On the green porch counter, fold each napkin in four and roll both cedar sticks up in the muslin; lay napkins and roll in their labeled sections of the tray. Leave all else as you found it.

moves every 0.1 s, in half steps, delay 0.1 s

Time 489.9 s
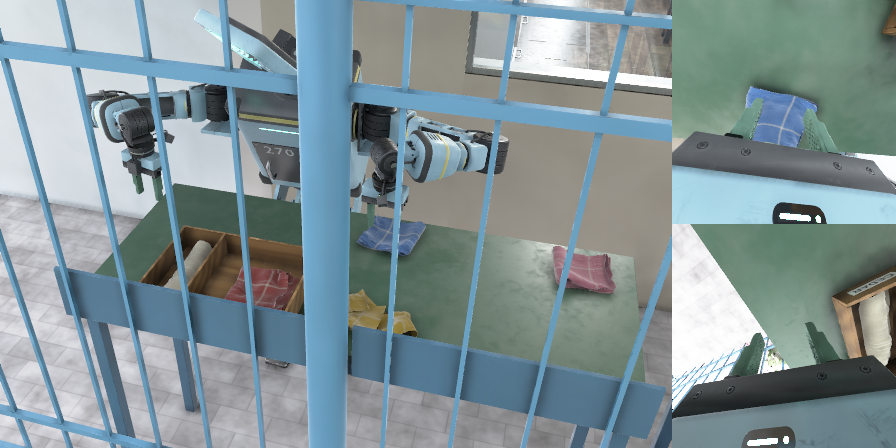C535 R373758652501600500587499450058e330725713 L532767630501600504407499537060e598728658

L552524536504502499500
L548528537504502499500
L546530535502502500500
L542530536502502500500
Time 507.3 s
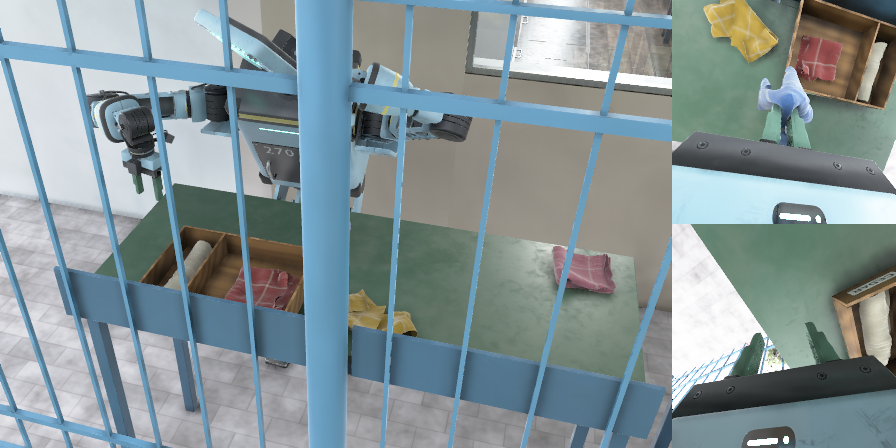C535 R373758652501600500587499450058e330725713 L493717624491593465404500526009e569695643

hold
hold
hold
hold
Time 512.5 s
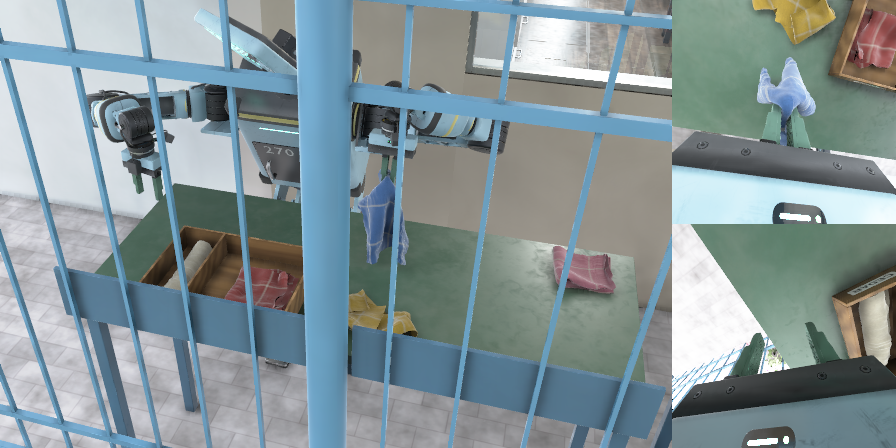C535 R373758652501600500587499450058e330725713 L532731621490598481404495527009e597714659

L545546487509500505500
L545548487507500505500
L545550487507500505500
L545550487509500505500
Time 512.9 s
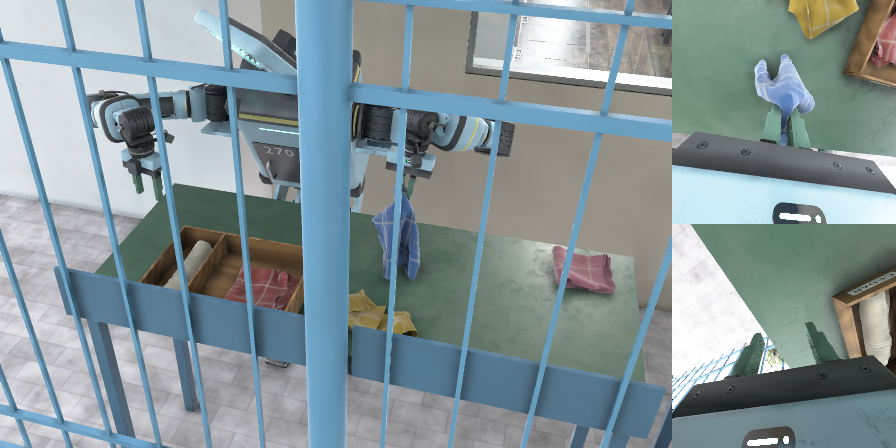C535 R373758652501600500587499450058e330725713 L541741619486598488404489526009e603721667

L545550487509500505500
L545548489507500507500
L545546489507500505500
L543544489507502505500
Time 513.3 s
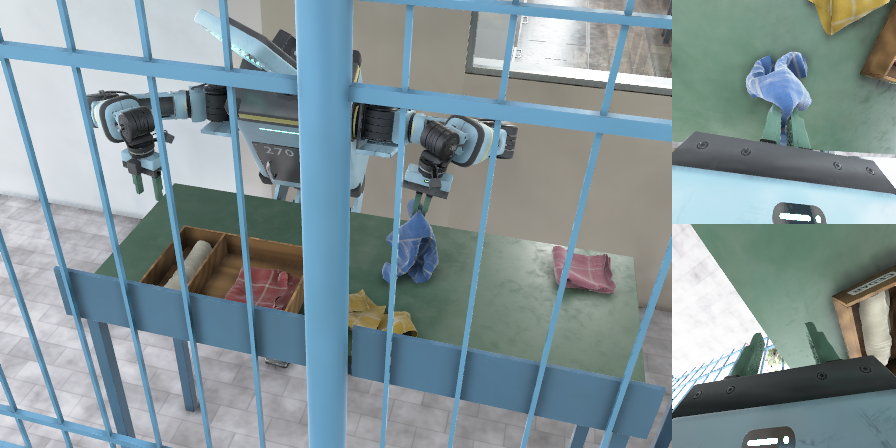C535 R373758652501600500587499450058e330725713 L551752616481598494405483525009e607726673

L543542487507502505500
L543542487505500503500
L541542490505500503500
L539540490505502503500
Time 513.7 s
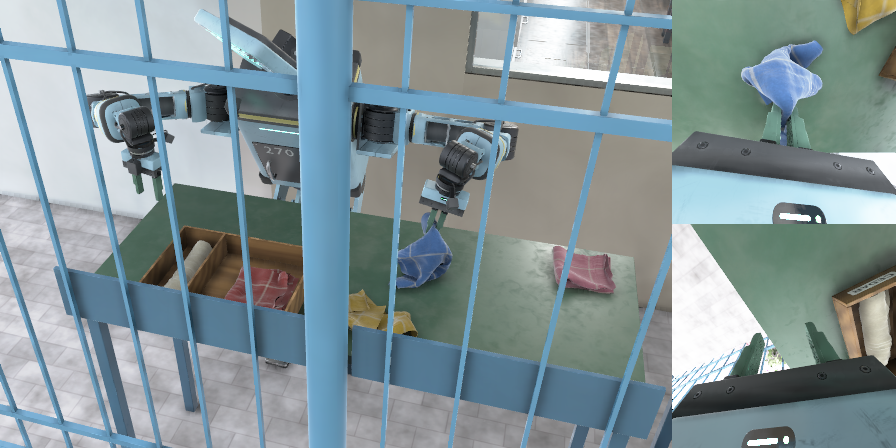C535 R373758652501600500587499450058e330725713 L560761613478598499406479525009e609729678

L537538490505502503500
L537536490505500503500
L535534490505500503500
L535532490505500503500
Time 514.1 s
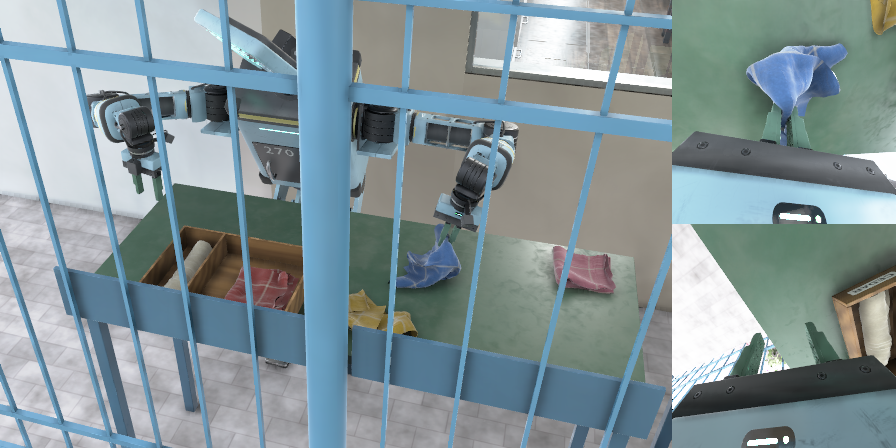C535 R373758652501600500587499450058e330725713 L568770611475597502407475525009e610730680

L533532491505500503500
L531530491505502503500
L529530491
L529528491502500502500
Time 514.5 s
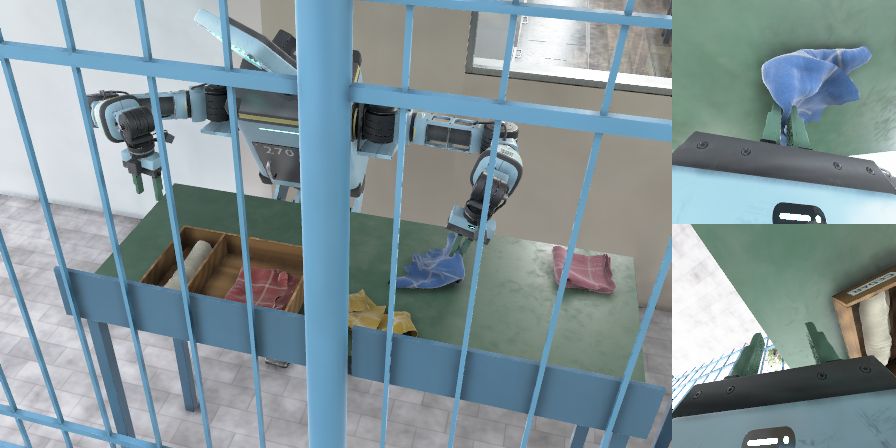C535 R373758652501600500587499450058e330725713 L576776609472596506408471525009e610731681

L529528491505500503500
L527526492
L517518495
L506506499500500500500
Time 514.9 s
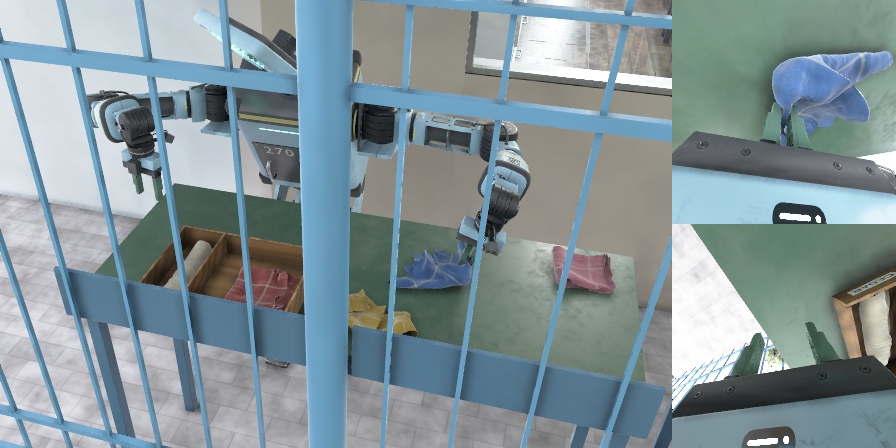C535 R373758652501600500587499450058e330725713 L581782608470595508408469525009e609731679

hold
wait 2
L500500500500500500506
hold
L500500500500500500510
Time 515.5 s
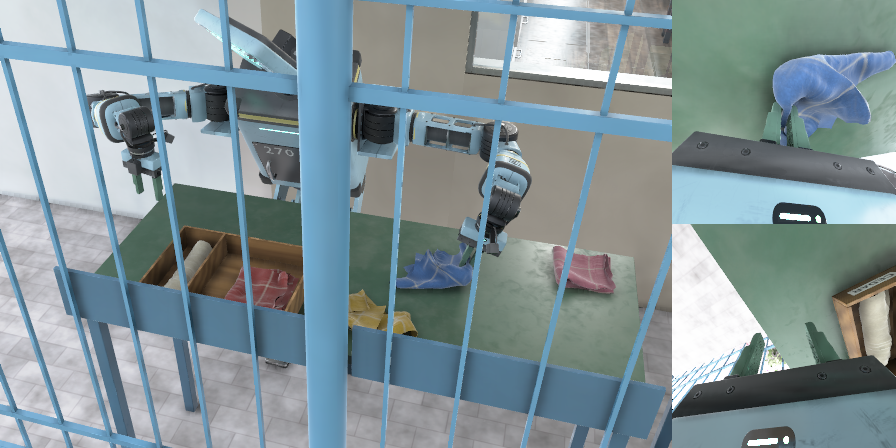C535 R373758652501600500587499450058e330725713 L582782608470595508408469525010e609731679

L500500500500500500505
hold
L500500500500500500505
hold
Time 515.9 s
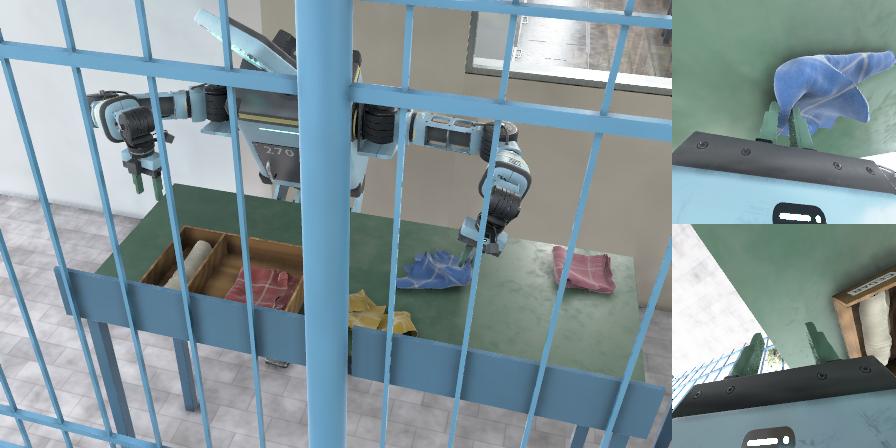C535 R373758652501600500587499450058e330725713 L582782608470595508408469525015e609731679

hold
hold
hold
L502478500500500500512
L506458499500500500520
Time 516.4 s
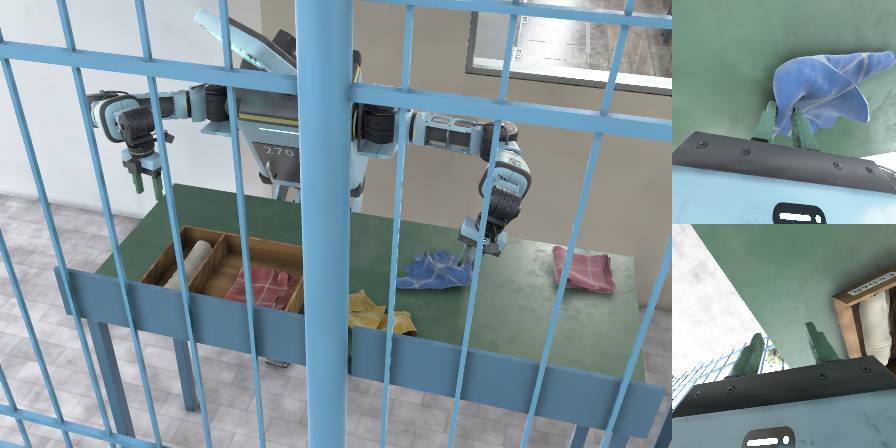C535 R373758652501600500587499450058e330725713 L582782608470595508408469525028e609731679

L504450501499500494500
L500454510498500488503
L486456528495500483500
L479460548492500477500
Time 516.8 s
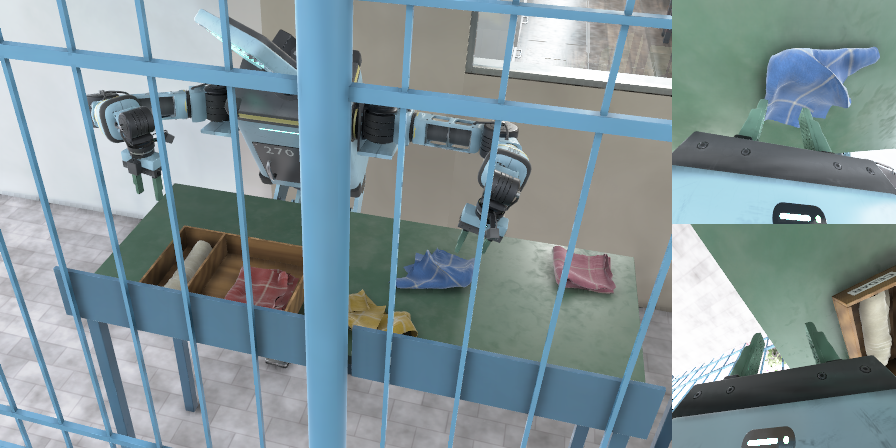C535 R373758652501600500587499450058e330725713 L582772609476597507407475525045e609731680

L472476557492500477500
L470492553495500481500
L469502547498500484500
L469506545498500488500
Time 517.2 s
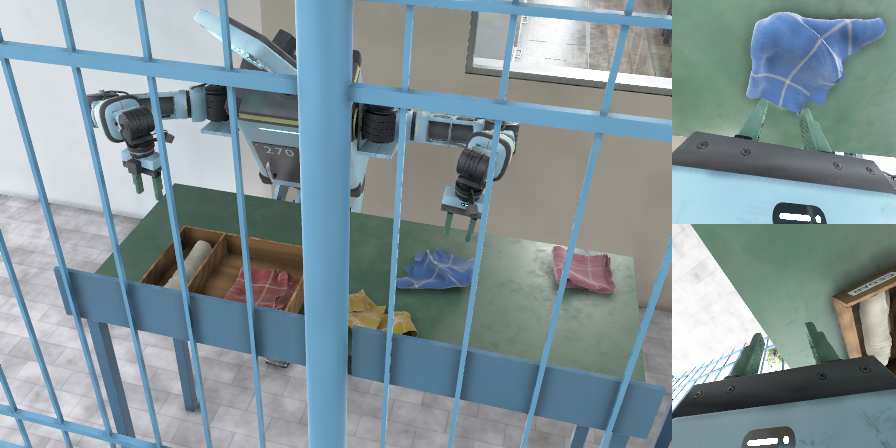C535 R373758652501600500587499450058e330725713 L576768621492600502404492526045e612731687

L468510541498500490500
L471512535498502490500
L483508521
hold
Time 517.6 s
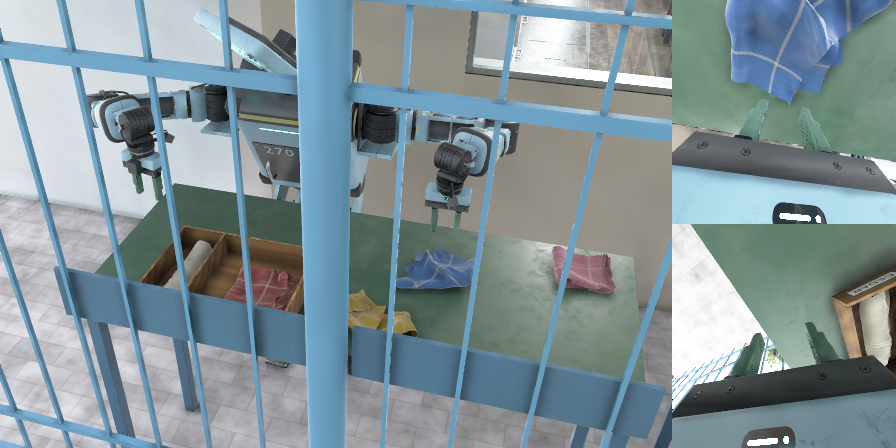C535 R373758652501600500587499450058e330725713 L569770629500600500404500526045e612731690

hold
L500500500500500500500
Le500514500
hold
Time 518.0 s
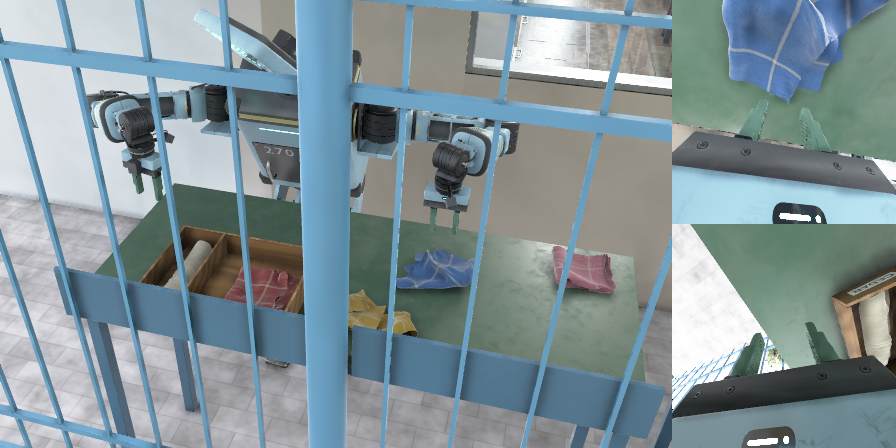C535 R373758652501600500587499450058e330725713 L569770629500600501404500526045e612731690

hold
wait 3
L498500500 B500501500
L496500501
L496500501 B499502500
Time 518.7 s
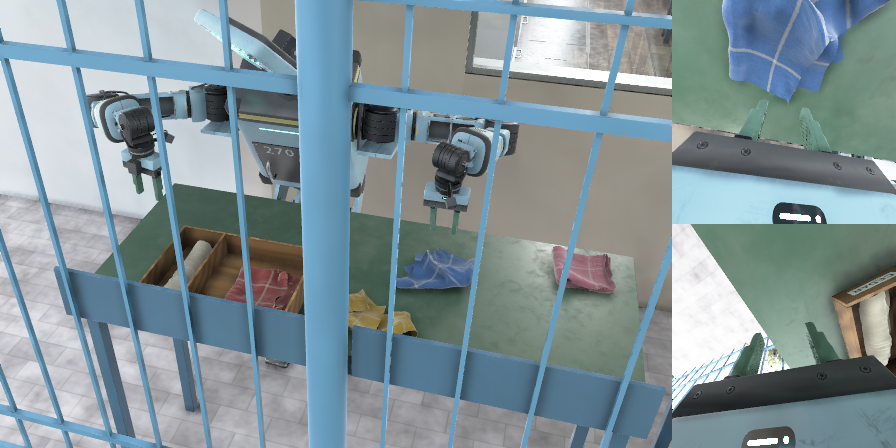C535 R373758652501600500587499450058e330725713 L569770629500600501404500526045e612732690

L494500501 B499503500
L492500501 B499504500
L492502499 B500504500
L492502499 B499505500
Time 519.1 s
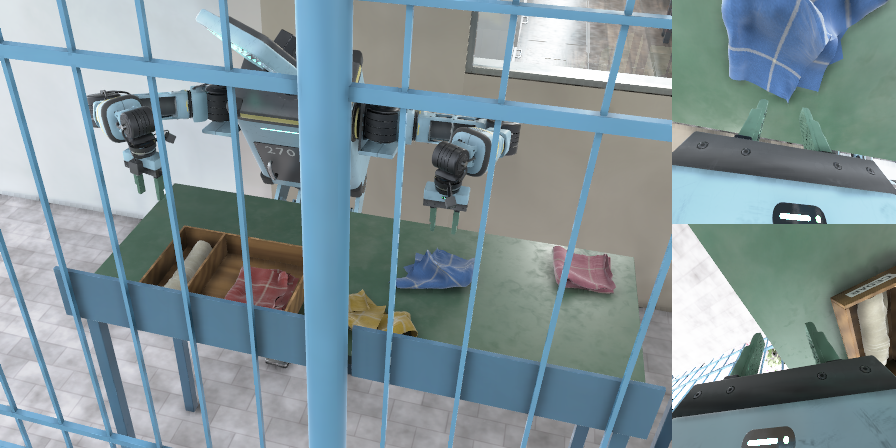C535 R374758652501600500587499450058e331725713 L569770629500600500404500526045e614732689

L490500500 B499505500
L488500502 B499506500
L486500502 B499506500
L486500500 B499507500
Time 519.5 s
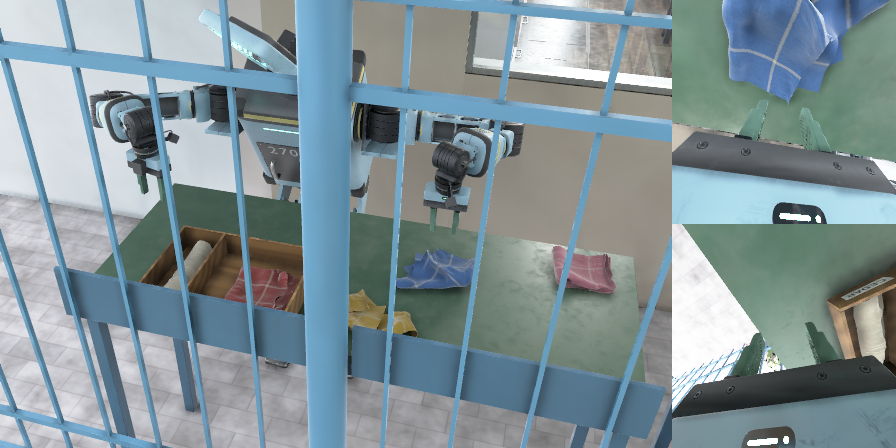C535 R377758652501600500587499450058e334725713 L569770629500600500404500526045e615731688

L484500502 B498507500
L484500502 B498508500
L482500503 B498509500
L482500501 B498509500
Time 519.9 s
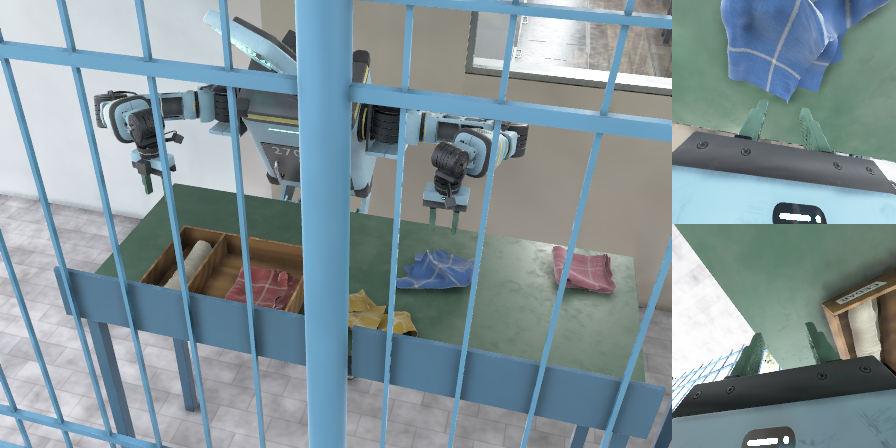C535 R380758651501600500587499450058e337725713 L569770629500600500404500526045e618731686

L482500501 B498510500
L478500501 B498510499
L478500501 B498511499
L478500501 B498511500
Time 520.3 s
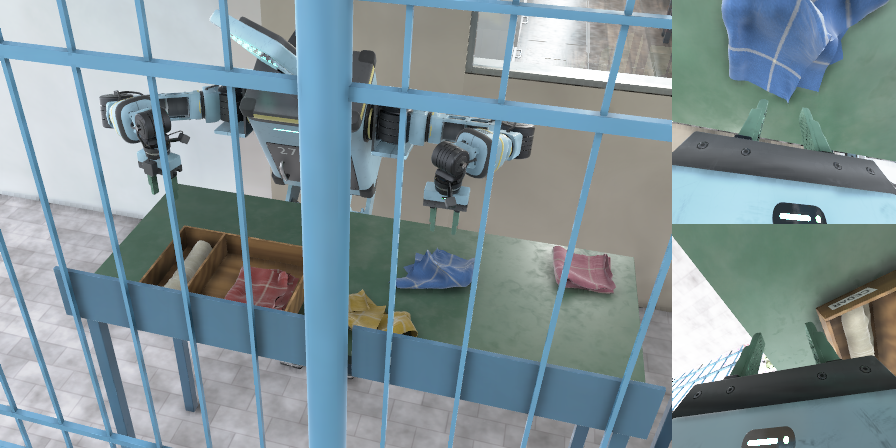C535 R384758651501600500587499450058e341725712 L569770629500600501404500526045e622731683

L476500502 B498512500
L476500502 B498512500
L474500502 B498512500
L474500502 B497513500
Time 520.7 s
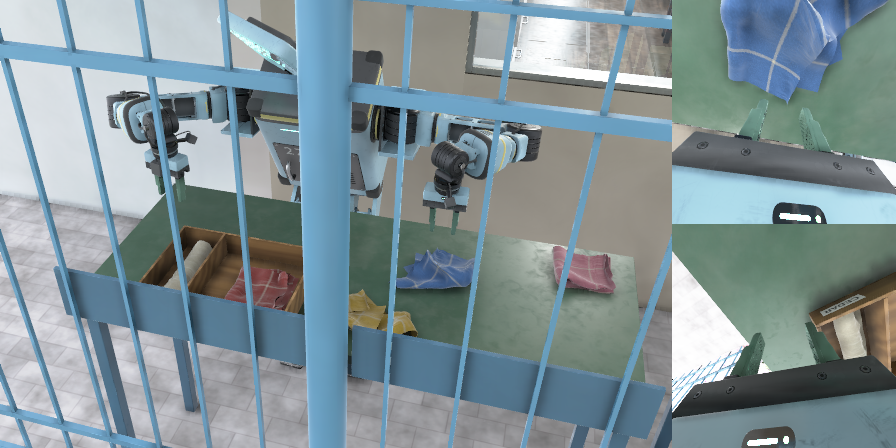C535 R389758651501600500587499450058e346725712 L569770629501600501404500527045e626730678

L472500502 B497514500
L474500502 B497514500
L472500502 B497514500
L470500503 B497514500
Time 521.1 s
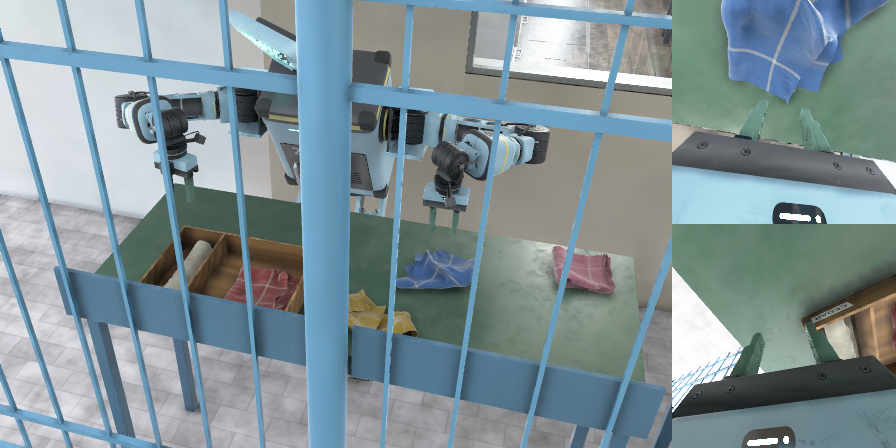C535 R395758650501600500587499450058e352725712 L569770629501600500404500526045e630729674

L470500503 B497515500
L468500503e488494478 B497515500
L468500503e486492478 B497515499
L468500503e486492478 B497516499
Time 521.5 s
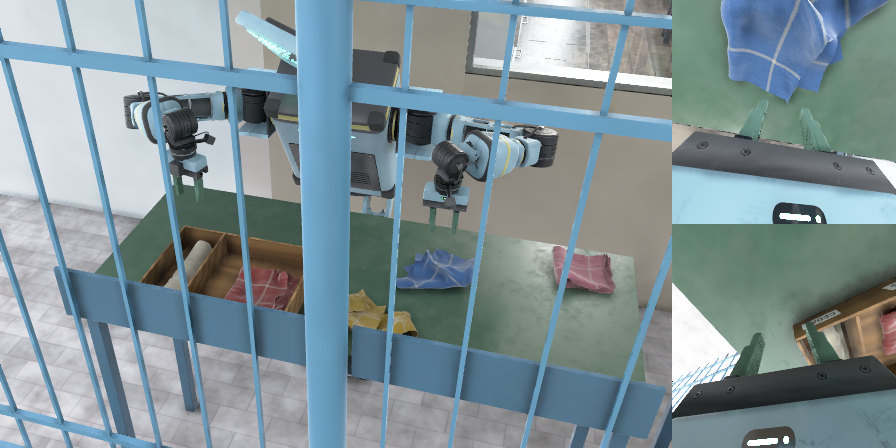C535 R401758650501600500587499450058e359725711 L569770629501600500404501527045e634728668

L466500503e484492476 B497516500
L468502503e484490476 B497516500
L468500503e484488476 B497517500
L466500503500500502500 B497517500
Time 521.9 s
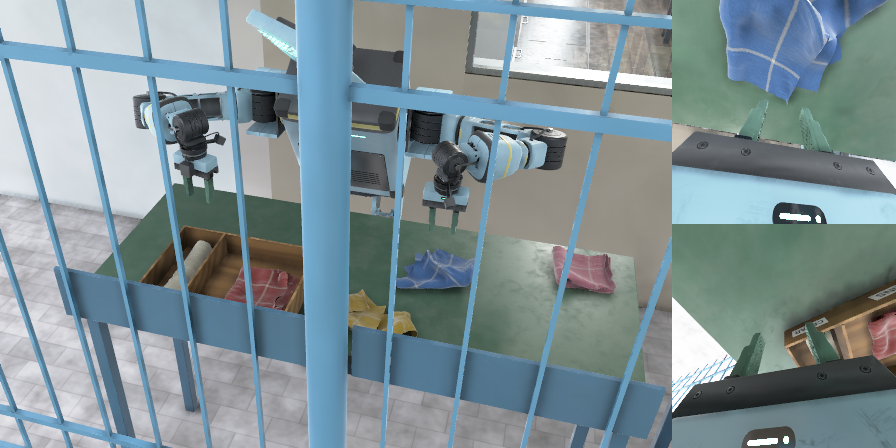C535 R408758650501600500586499450058e366725711 L569770629501600500404501527045e637726661

L466500503 B497517500
L466500503 B496517500
L464500502 B496517500
L466500503 B497517500
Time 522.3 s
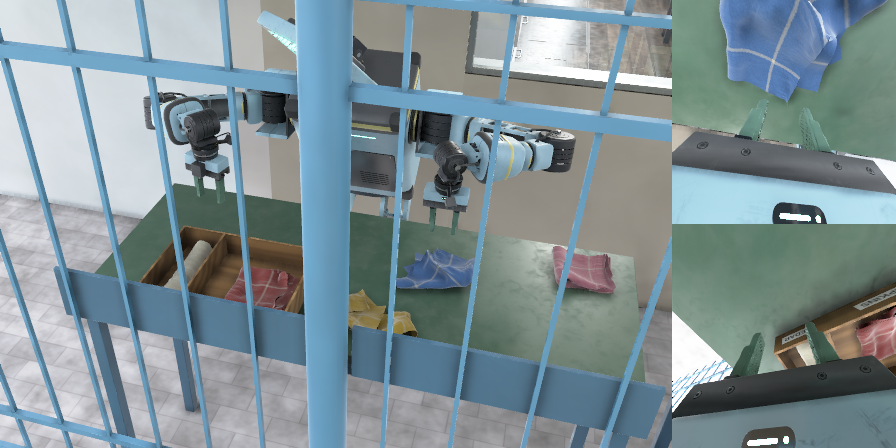C535 R416758649501600500586499450058e373725710 L569770629500600501404500527045e641724655

L464500504 B497517500
L464500502 B497517499
L464500504 B496517499
L464500504 B496518500
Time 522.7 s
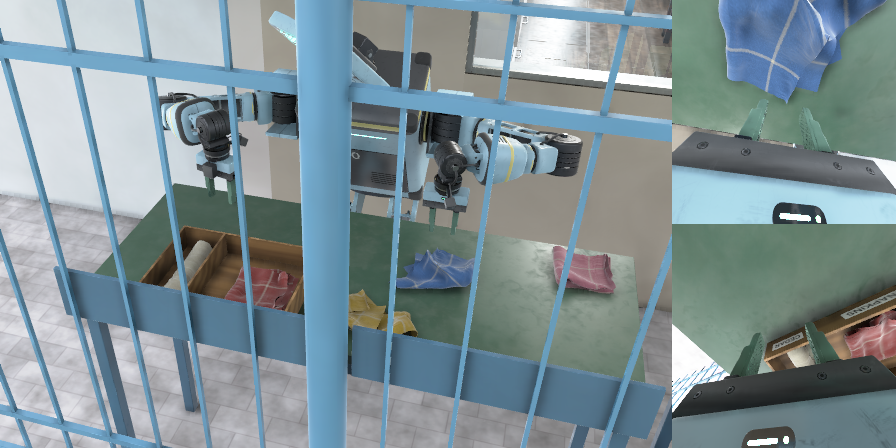C535 R423758648501600500586499450058e381725710 L569770629500600501404500527045e643723648

L466500503 B496518500
L466500503 B497518500
L464500504 B497517500
L464500502e470490476 B497517500
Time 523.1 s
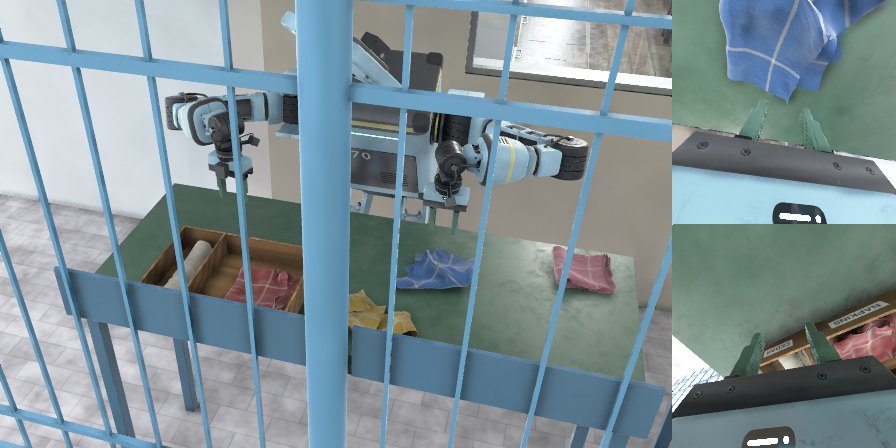C535 R431758648501600500586499450058e388725710 L569770629500600500404500527045e644722641

L466500503e468486479 B496517500
L466500503 B496517500
L466500503 B497517500
L466500503 B497517499
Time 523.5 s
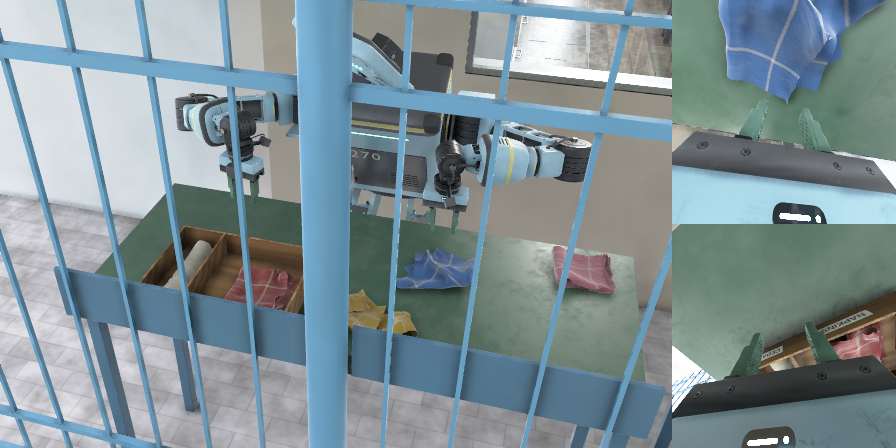C535 R439758648501600500586499450058e396725709 L569770629500600500404500527045e645720636

L466500501 B497517499
L466500503 B497516500
L468500503 B497516500
L468500503 B497516500
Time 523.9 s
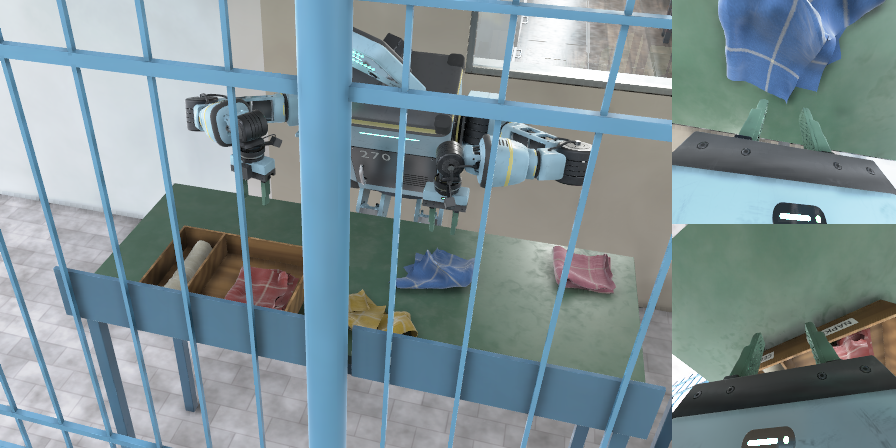C535 R446758647501600500586499450058e403725709 L569770629500600500404500527045e645719630

L468500503 B497516500
L470500503 B497515500
L470500503 B497515500
L468500503 B497515500
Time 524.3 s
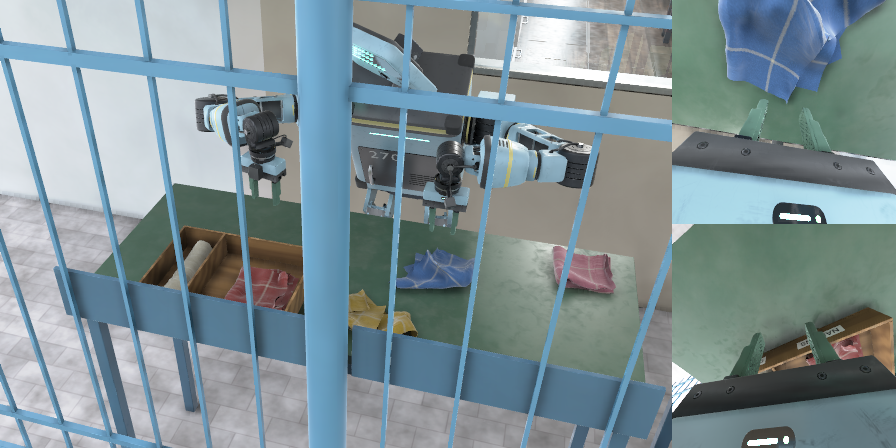C535 R453758647501600500586499450058e410725708 L569770629500600500404500527045e646718626

L470500503 B497515500
L472500502 B497514500
L472500502e474490492 B497514500
L472500502 B497513499
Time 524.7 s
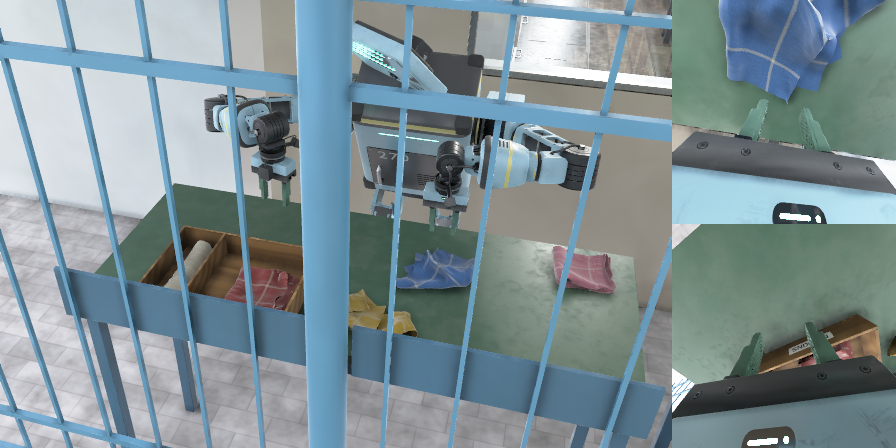C535 R459758646500600500586499450058e417725707 L569770629500600500404500527045e645718623

L474500502 B497513499
L476500502 B498513500
L476500502 B498512500
L478500501 B498511500
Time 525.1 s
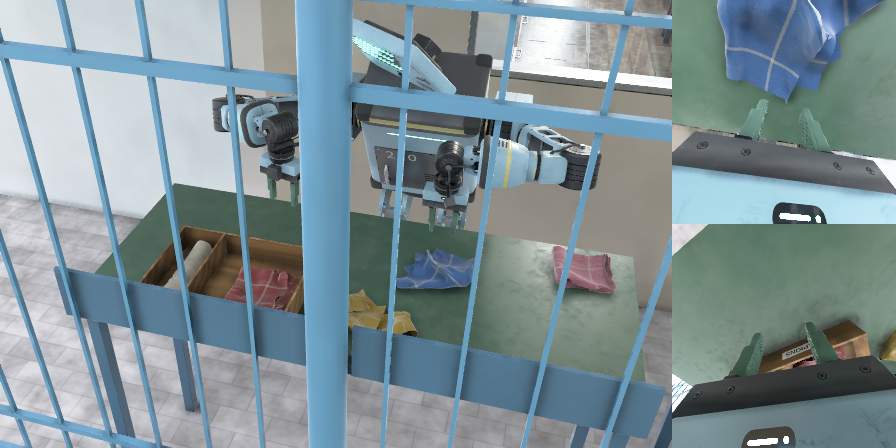C535 R465758646501600500586499449058e422725707 L569770629500600500404500527045e645716621

L476500504 B497511500
L478500503 B498511500
L480500501 B498510500
L480500501 B498510500
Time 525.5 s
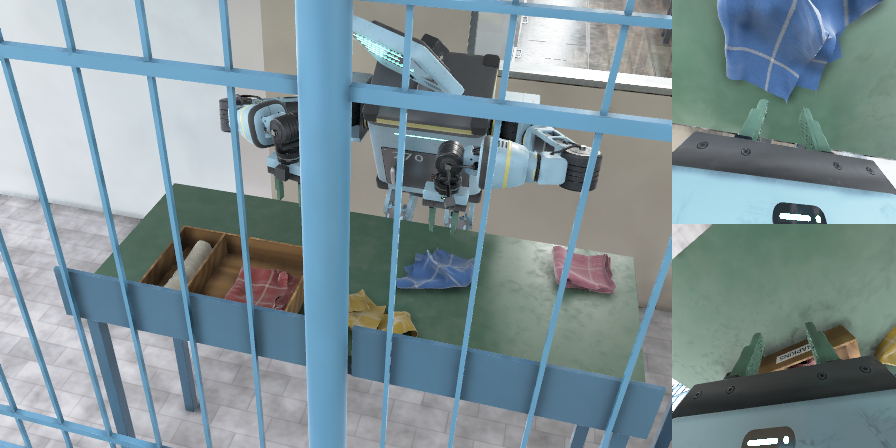C535 R470758646501600500586499449058e427725707 L569770629500600500404500527045e645716619

L480500503 B498509500
L484500502 B498508500
L484500501 B498508500
L484500501 B499508500
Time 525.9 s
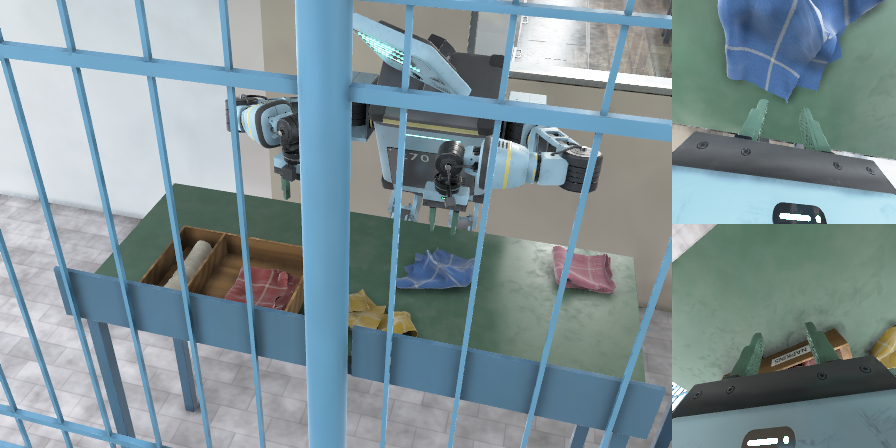C535 R474758645501600500586499449058e431725707 L569770629500600500404500527045e645716618

L486500502 B499507500
L488500500 B499506500
L488500500 B499506500
L490500502 B499505500
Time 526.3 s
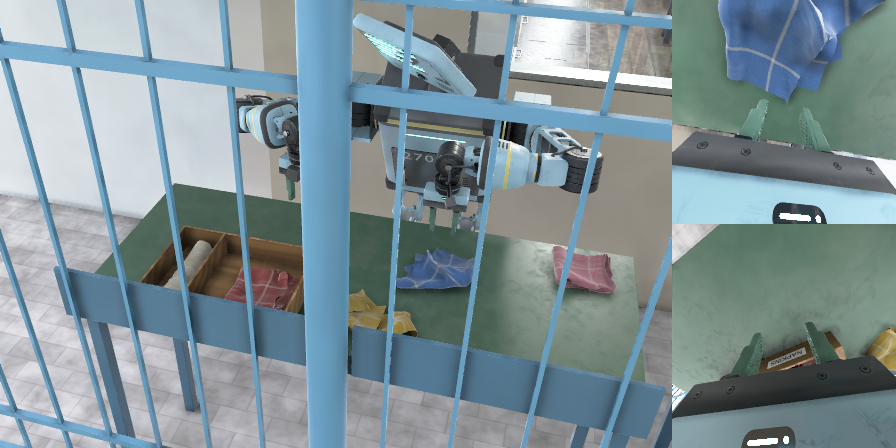C535 R477758645501600500586499449058e435725706 L569770629500600500404500527045e645716618

L492500501 B499504500
L492500501 B499504500
L492500501 B499504500
L496500501
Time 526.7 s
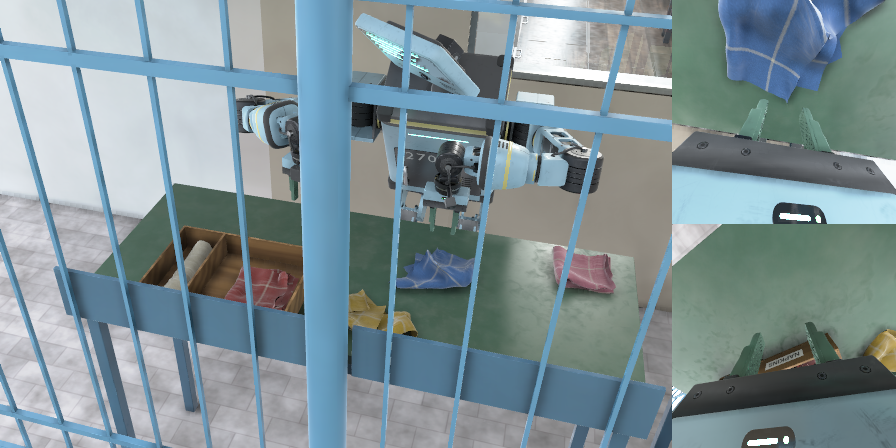C535 R479758645501600500586499449058e437725706 L569770629500600500404500527045e645716617

L496500501 B500502500
hold
hold
hold
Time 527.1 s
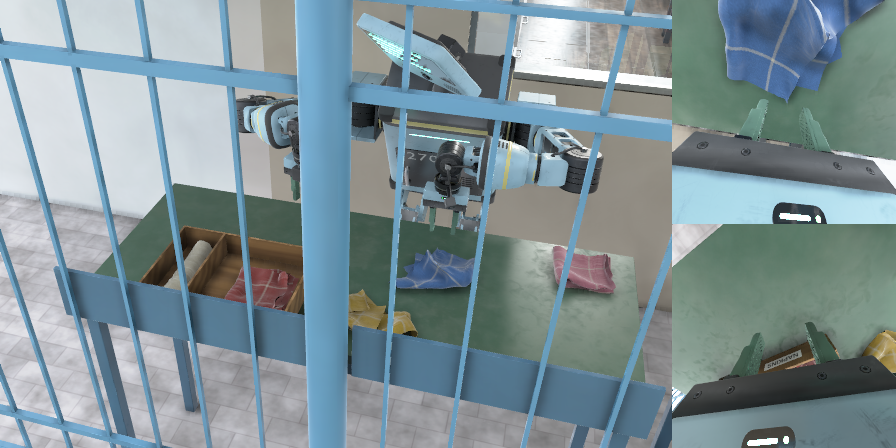C535 R480758645501600500586499449058e437725706 L569770629500600500404500527045e645716617

hold
R518500483500502500500
R535502464500504500497
R545502454500504500500
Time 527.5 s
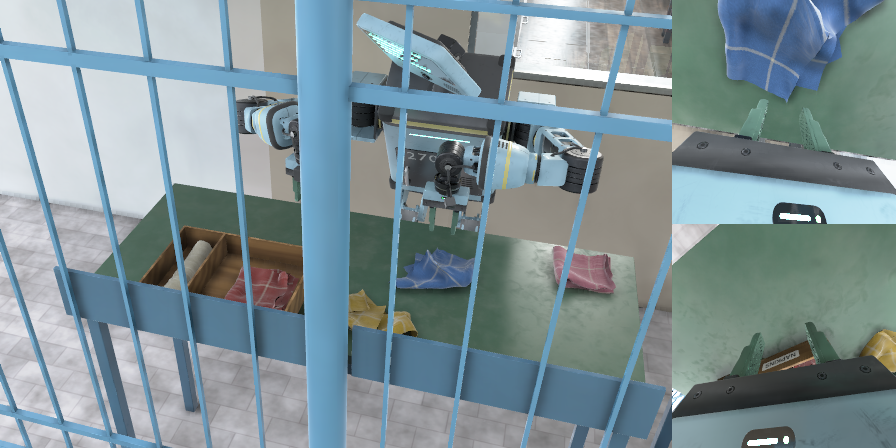C535 R482758642501600500586499449058e438725705 L569770629500600500404500527045e645716617

R549504452500504500500
R553504451500504500500
R557506449500506500497
R560508444500506500500e542494435
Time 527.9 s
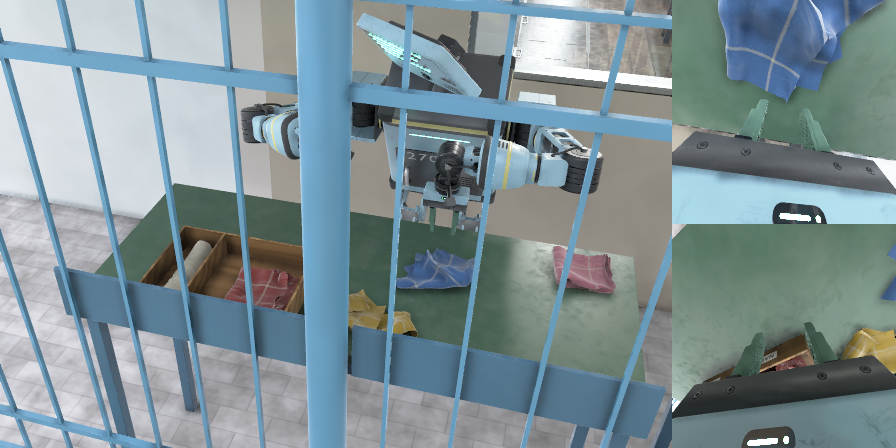C535 R493759632501600500584500446052e444724691 L569770629500600500404500527045e645716617

R564510441500506500500e547492436
R566510441498506500500e553496435
R566512441498508500495e555498439
R566514443500508500500e558500442
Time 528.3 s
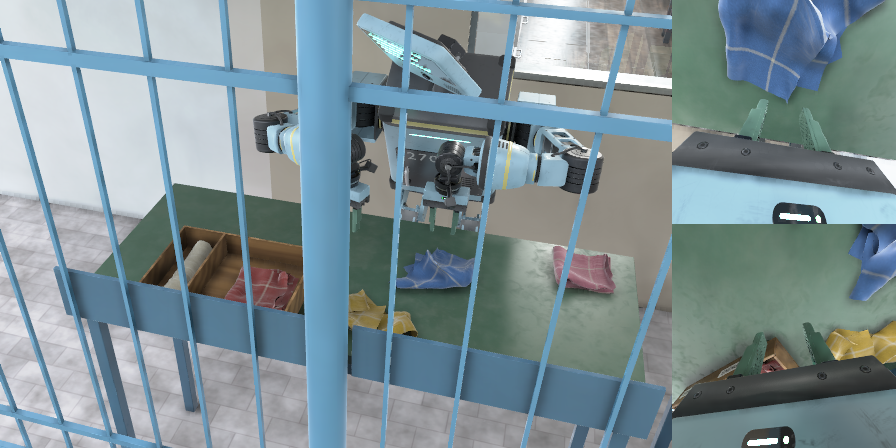C535 R507761620500600500581500442047e455723677 L569770629500600500404500527045e645716617

R566514445500508500500e560500446
R563520450500510500500e559500452
R557522453498512500497e556506459
R552524457498512500500e551510466
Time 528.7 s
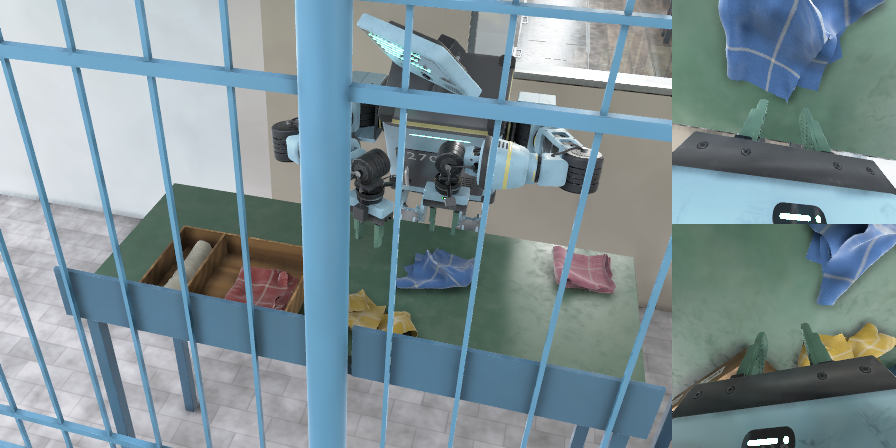C535 R521765608500600501577500436044e468723665 L569770629500600500404500527045e645716617

R549526462500510500500
R545526465500510500500
R540524469498510500500
R524516482
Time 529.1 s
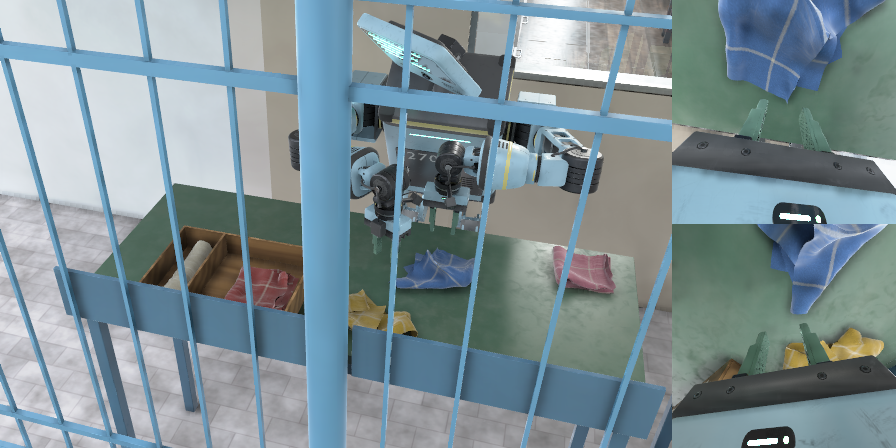C535 R532770600500600501571500430044e480725658 L569770629500600500404500527045e645716617

R507506495500502500497
R498500500500500500497
hold
hold
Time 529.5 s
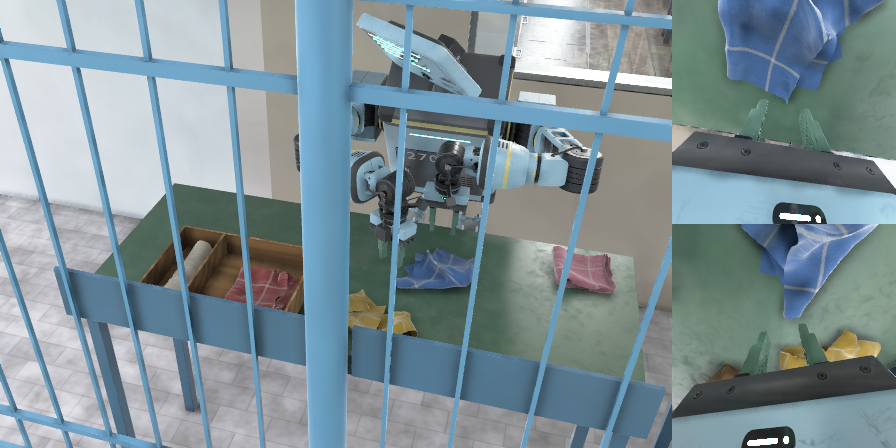C535 R533772599500600500570500429041e483726656 L569770629500600500404500527045e645716617

hold
R506514499498504498500 L500516500
R512530498498510498496 L500534500500500498497
R516542499498512498500 L498548500499500496500
R518544499498514498500 L498550500
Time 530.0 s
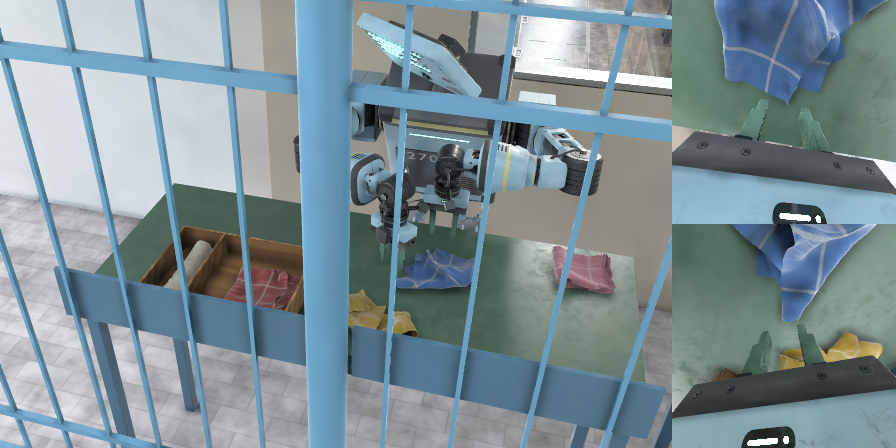C535 R535775599500600499568499426037e483728656 L569773629501600500404501527042e645718617

R516542501498514498500 L498546500498500498500
R514534500498512498500e502514500 L500540502
R508520501e498504502 L500524502500500498500
R504506499500502498497
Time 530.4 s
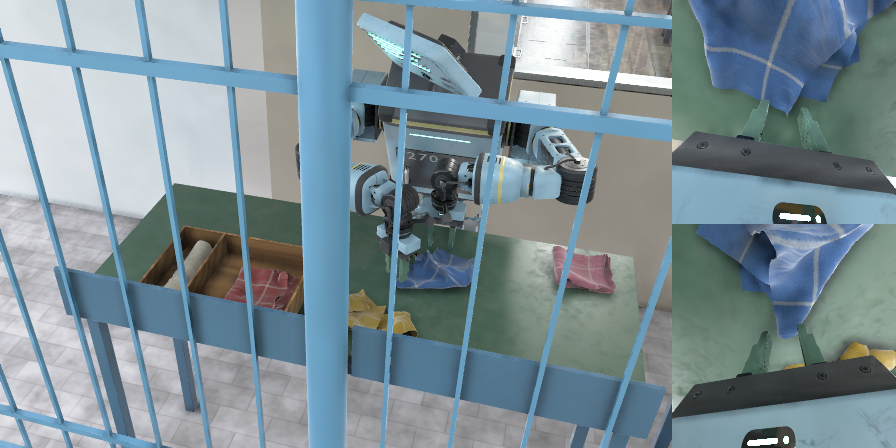C535 R538783599502600498560497420037e484733656 L569783629503600499404503527042e643723616

R500500500500500500497
hold
hold
hold
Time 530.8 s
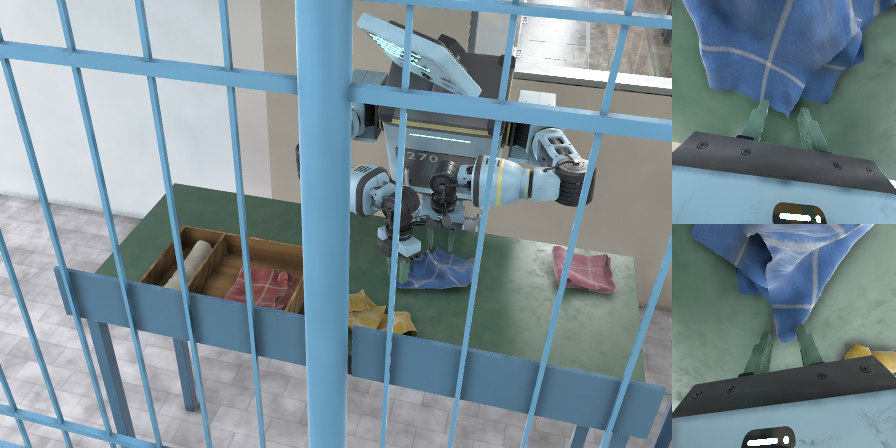C535 R539784599502600497559497420034e484733656 L569784629503600499404503527042e642723616

R500504500 L500504500
R500510500 L502510500
R500516500 L502514500
R502518500 L502516498
R502516502 L502514498
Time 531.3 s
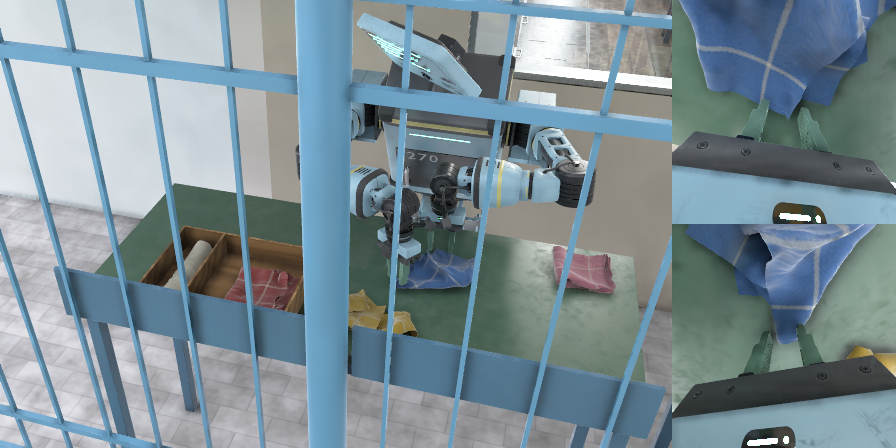C535 R538786599502600497560497420034e484734656 L569786629503600499404503527042e643724616

R500512502 L502512500
R500510502
hold
R500504498 L500500498
